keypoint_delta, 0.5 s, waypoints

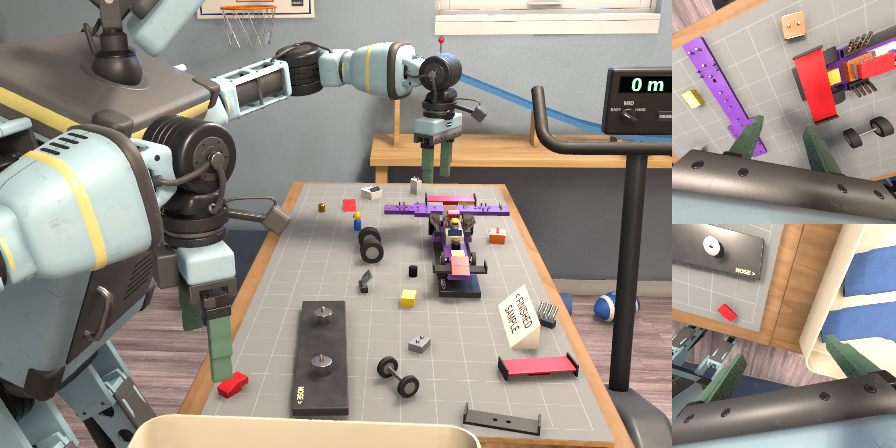R -146 372 665, 0 100 0, 42 0 -91, 110. L 203 397 1403, 0 100 0, -64 -1 -77, 56. Base. Camera 528, 0 34 94, 100 1 0

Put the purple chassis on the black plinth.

R500500500 L536576607543501483459500517 B500500500
